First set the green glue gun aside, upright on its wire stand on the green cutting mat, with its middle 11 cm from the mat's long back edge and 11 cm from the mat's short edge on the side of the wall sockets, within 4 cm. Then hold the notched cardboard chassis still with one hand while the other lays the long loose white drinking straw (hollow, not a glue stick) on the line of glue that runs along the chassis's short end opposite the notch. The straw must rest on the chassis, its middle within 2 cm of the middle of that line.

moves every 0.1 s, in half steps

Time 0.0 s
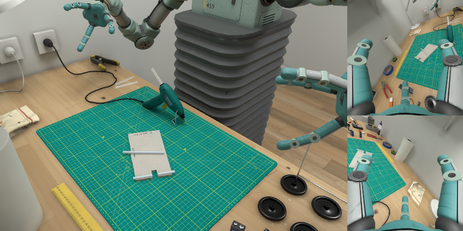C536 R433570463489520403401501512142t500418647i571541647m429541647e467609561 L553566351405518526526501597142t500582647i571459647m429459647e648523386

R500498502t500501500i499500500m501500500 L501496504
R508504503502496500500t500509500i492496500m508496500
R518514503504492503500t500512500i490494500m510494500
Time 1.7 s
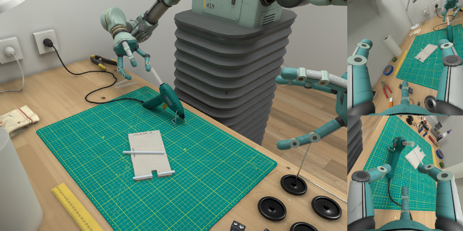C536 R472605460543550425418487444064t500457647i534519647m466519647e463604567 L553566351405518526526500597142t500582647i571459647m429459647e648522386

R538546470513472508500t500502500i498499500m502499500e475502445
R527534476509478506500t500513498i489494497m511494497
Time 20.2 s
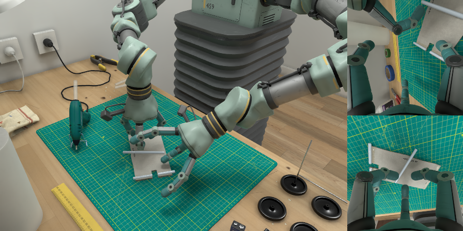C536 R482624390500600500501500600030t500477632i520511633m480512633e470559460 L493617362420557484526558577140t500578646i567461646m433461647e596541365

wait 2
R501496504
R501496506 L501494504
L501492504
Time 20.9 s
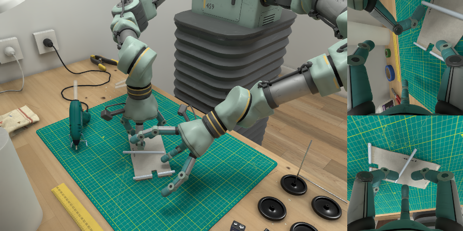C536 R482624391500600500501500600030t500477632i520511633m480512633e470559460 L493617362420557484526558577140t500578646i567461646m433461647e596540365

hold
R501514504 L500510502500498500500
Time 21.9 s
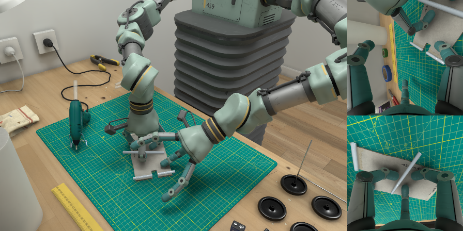C536 R482635391500600500499500600030t500477632i520511633m480512633e474565460 L493621362420557484525557578138t500576647i567461646m433461647e597546365

Rt500504500i496498500m504498500 Lt500504499
Rt500505500m505497500
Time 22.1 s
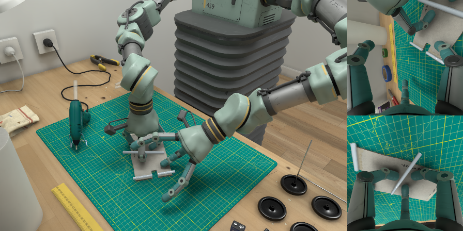C536 R482635391500600500499500600027t500479632i518511633m481511633e473566461 L493621362420557484525557578138t500576647i567461646m433461647e597546365

Rt500505500i496497500 Lt500505499
Rt500504500i496497500m505497500 Lt500505499
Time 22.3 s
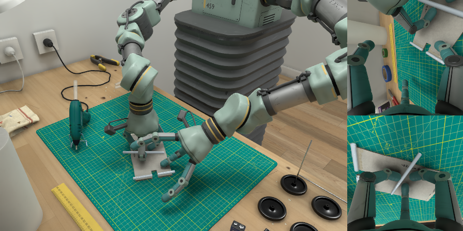C536 R482635391500600500499500600020t500482632i516509633m484509633e473566461 L493621362420557484525557578138t500576647i567461646m433461647e597546365

Rt500503500i496497500m505497500
Rt500503500i495498500m505497500 Lt500506498
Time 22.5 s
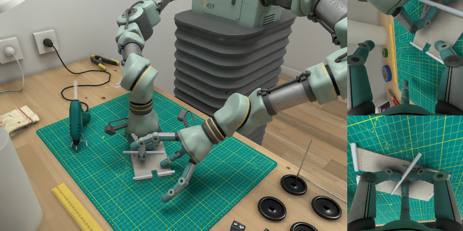C536 R482635391500600500499500600015t500484632i513507633m487507633e473566461 L493621362420557484525557578138t500576647i567461646m433461647e597546365

Rt500504500i495498500m505497500 L500504502496500499500
Rt500504500i495498500m505497500
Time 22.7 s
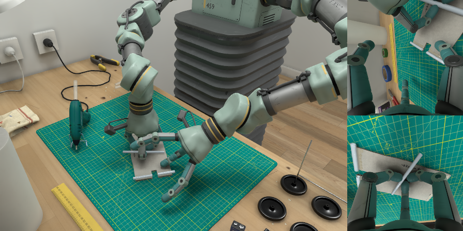C536 R482635391500600500499500600010t500486633i511506633m490506633e473566461 L493621362420557484525557578139t500576647i567461646m433461647e597545365

Rt500504500i495497500m505497500 Lt500506498
Rt500499500i495497500m505497500 Lt500507498
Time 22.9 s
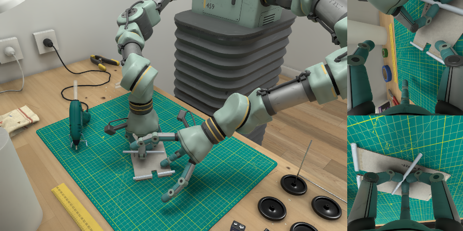C536 R482635391500600500499500600006t500487633i508506633m492505634e473566461 L493621362420558484525557578139t500577647i567461646m433461647e597545365

Ri495497499m505497499
Rt500502499i498498498m502498498
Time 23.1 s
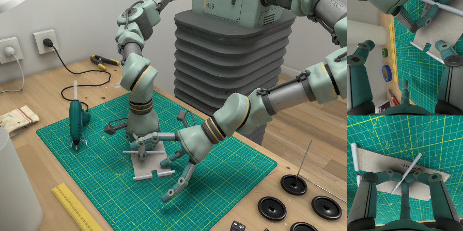C536 R482635391500600500499500600005t500485633i507504634m494504634e473565461 L493621362420558484525557578139t500577647i567461646m433461647e597545365

Rt500505498i496497496m504497496
Rt500506497m504498495 Lt500507497
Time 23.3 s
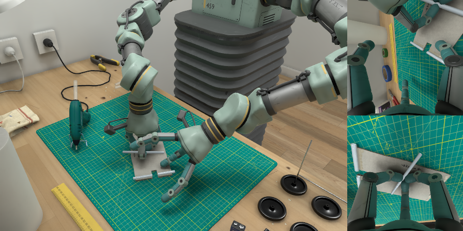C536 R482635391500600500499500600004t500486633i507504633m493504633e473565461 L493621362420558484525557578139t500577647i567461646m433461647e597545365

R501498504
hold
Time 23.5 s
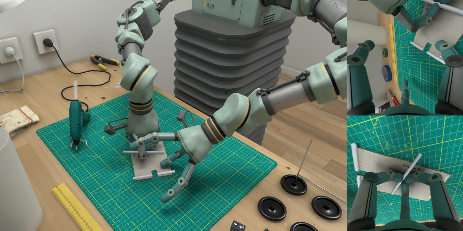C536 R482635391500600500499500600004t500487632i507505633m493504633e473565461 L493621362420557484525557578139t500577646i567461646m433461647e597545365

Rt500504498
Lt500507498
hold
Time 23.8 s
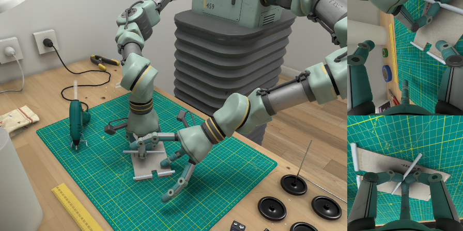C536 R482635391500600500499500600004t500487632i507505633m493504633e473566461 L493621362420557484525557578139t500578646i567461646m433461647e597545365

hold
R501482508500498500500
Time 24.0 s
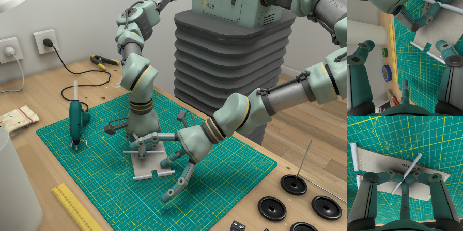C536 R482635391500600500499500600004t500487632i507505633m493504633e473566461 L493621362420557484525557578139t500578646i567461646m433461647e597545365

R499470518500496500500
R496468546500488500500
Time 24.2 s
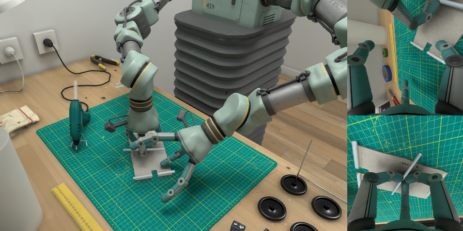C536 R482633392500600500498500600003t500487632i507505633m493504633e472565461 L493621362420557484525557578139t500578646i567461646m433461647e597545365

R494478578500480500500
R492490600500474500500 Lt500507498
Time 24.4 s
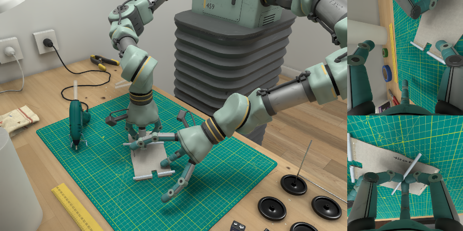C536 R482631398499600500492500600003t500487632i507505633m493504633e466564465 L493621361420557484525557578139t500578646i567461646m433461647e597545365

R492496604500472498500
R494504588502476498500
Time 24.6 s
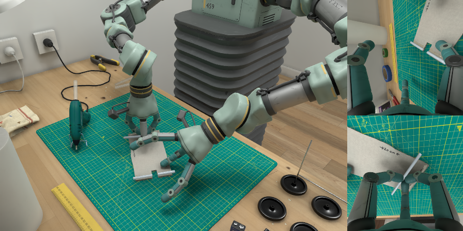C536 R481631406500600499484501599003t500487632i507505633m493504633e458565471 L493621362420557484525557578139t500578647i567461646m433461647e597545365

R496510566502482498500
R499518542 Lt500508498
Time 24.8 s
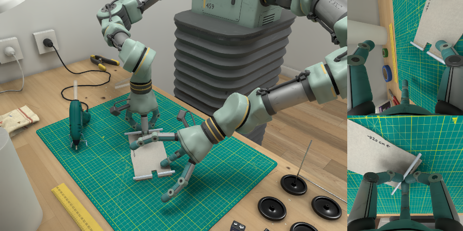C536 R481632411500600500480500598003t500487632i507505633m493504633e454566476 L493621362420557484525557578139t500578647i567461646m433461647e597545365

R498522524
R498518512
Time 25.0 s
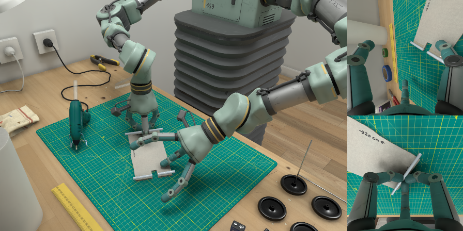C536 R480634413500600500478500598003t500487632i507504633m493504633e453567477 L493621361420557484525557578140t500578647i567461646m433461647e597545365

hold
hold
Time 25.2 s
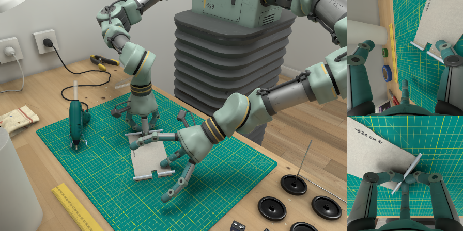C536 R480635413500600500478500598003t500487632i507504633m493504633e453568478 L493621361420557484525557578140t500578647i567461646m433461647e597545365

hold
hold
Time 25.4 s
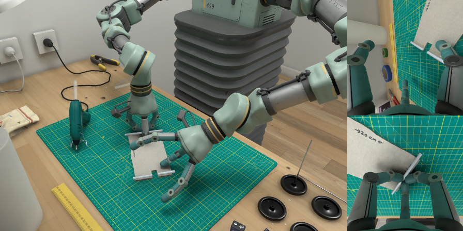C536 R480635413500600500478500598003t500487632i507504633m493504633e453568478 L493621361420557484525557578140t500578647i567461646m433461647e597545365

hold
hold
R500498500 Lt500508497
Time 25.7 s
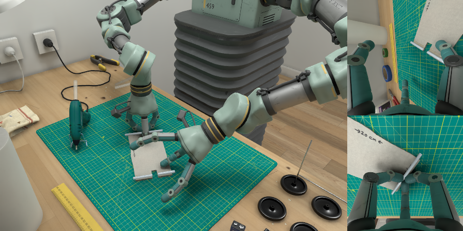C536 R480635413500600500478500598003t500487632i507504633m493504633e453568478 L493621361420557484525557578140t500578647i567461646m433461647e597545365

hold
hold
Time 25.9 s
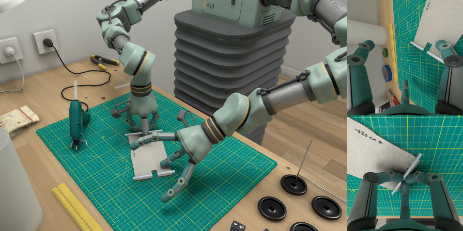C536 R480635413500600500478500598003t500487632i507504633m493504633e453568478 L493621361420557484525557578140t500578647i567461646m433461647e597545365

hold
Rm505497497
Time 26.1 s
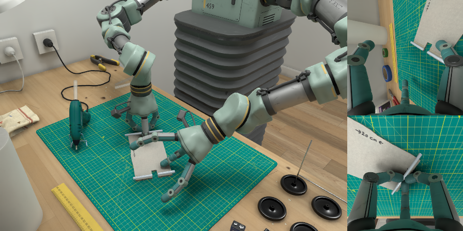C536 R480635413500600500478500598003t500487632i507504633m493504633e453568478 L493621361420557484525557578140t500578647i567461646m433461647e597545365

Rt500501499i499499498m502499498
Rt500497499i505502499m496502499
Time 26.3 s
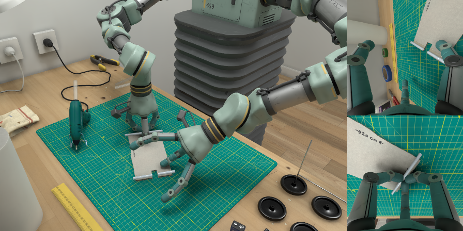C536 R480635413500600500478500598003t500487632i507504633m493504633e453568478 L493621361420557484525557578140t500578647i567461646m433461647e597545365

Rt500495500i508504500m492505500
Rt500495501i508504501m491505501
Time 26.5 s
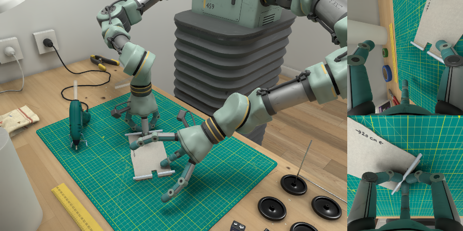C536 R480635413500600500478500598010t500485632i510506632m490506632e453568478 L493621361420557484525557578140t500578647i567461646m433461647e597545365

Rt500497501m494503501
Lt500507497
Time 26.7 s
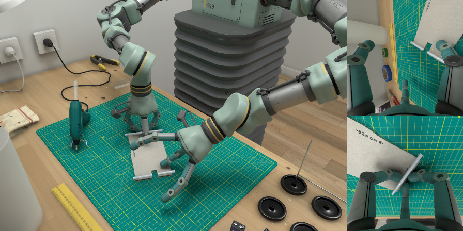C536 R480635413500600500478500598019t500482633i514508633m485509633e453568478 L493621361420557484525557578140t500578647i567461646m433461647e597545365

hold
R500496502
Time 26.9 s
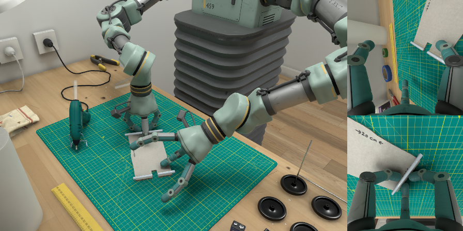C536 R480635413500600500478500598020t500482633i515509633m484509633e453568478 L493621362420557484525557578140t500578646i567461646m433461647e597545365

R500480502
R499458504e494486499
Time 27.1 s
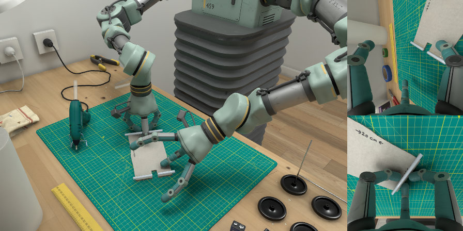C536 R480635413500600500478500598020t500482633i515509633m484509633e453567478 L493621362420557484525557578140t500578646i567461646m433461647e597545365

R498430510e483466503
R499408518e474452508 L503502505
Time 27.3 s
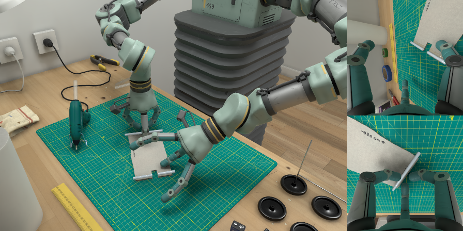C536 R480631413500600500478500598020t500482633i515509633m484509633e452566478 L493621362420557484525557578140t500578646i567461646m433461647e597545365

R496398524 L505486505e504500501
R495398526 L511466506e518484499
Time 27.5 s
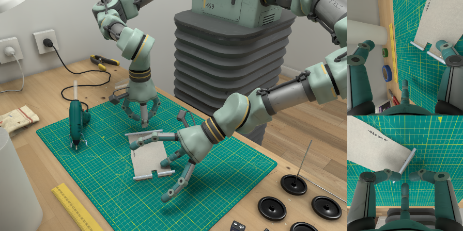C536 R480623415500600500478500598020t500482633i515509633m484509633e450561479 L493621362420558484525557578140t500579646i567461646m433461647e597545365

R496414524 L533442510e546476502
R497434520 L554428514t500498501e568466506
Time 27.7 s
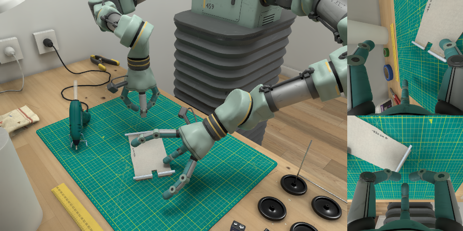C536 R479616416500600500478500598020t500482633i515509633m484509633e447556479 L494618362420558483525558578142t500584644i567461646m433461647e599544365

R498458514 L576426520t500494502
L582432521t500494502
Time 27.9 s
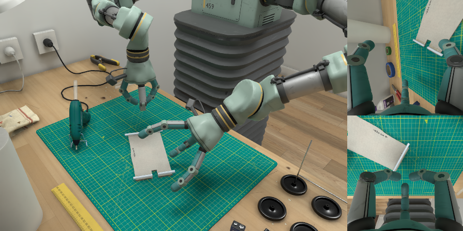C536 R479611418500600500478500598020t500482633i515509633m484509633e446553480 L500612363420557483525558578142t500582645i567461646m433461647e607540366

L570448519
L552462513e558486514
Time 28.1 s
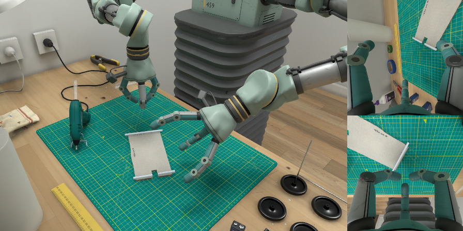C536 R479611418500600500478500598020t500482633i515509633m484509633e446553480 L506607364420557483525558577140t500579646i567461646m433461647e614538367

L531476510
hold
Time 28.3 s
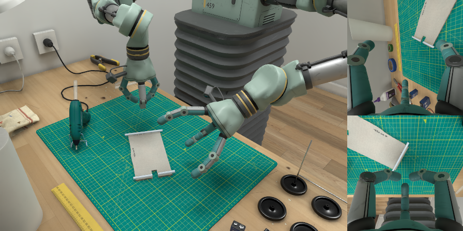C536 R479611418500600500478500598020t500482633i515509633m484509633e446553480 L509605365420557483525558577140t500578646i567461646m433461647e618537369

hold
hold
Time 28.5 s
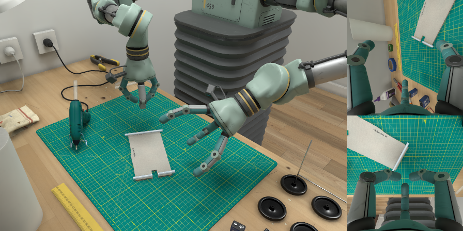C536 R479611418500600500478500598020t500482633i515509633m484509633e446553480 L510605365420557483525558577140t500578646i567461646m433461647e619537369

hold
hold
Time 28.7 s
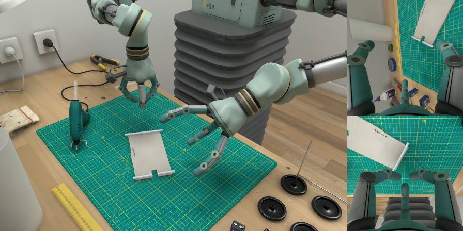C536 R479611418500600500478500598020t500482633i515509633m484509633e446553480 L510605365420557483525558577140t500578646i567461646m433461647e619537369

hold
hold
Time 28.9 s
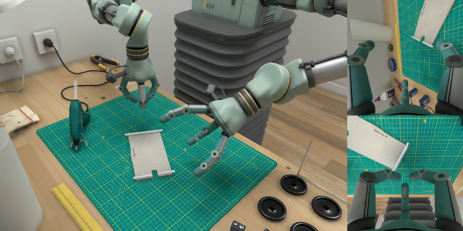C536 R479611418500600500478500598020t500482633i515509633m484509633e446553480 L510605365420557483525558577140t500578646i567461646m433461647e619537369

hold
hold
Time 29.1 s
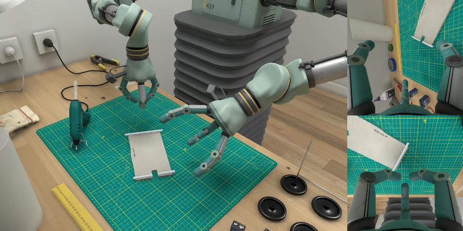C536 R479611418500600500478500598020t500482633i515509633m484509633e446553480 L510605365420557483525558577140t500578646i567461646m433461647e619537369

hold
hold
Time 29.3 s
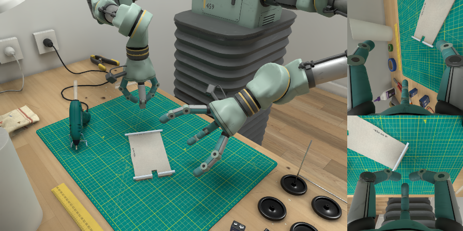C536 R479611418500600500478500598020t500482633i515509633m484509633e446553480 L510605365420557483525558577140t500578646i567461646m433461647e619537369

done
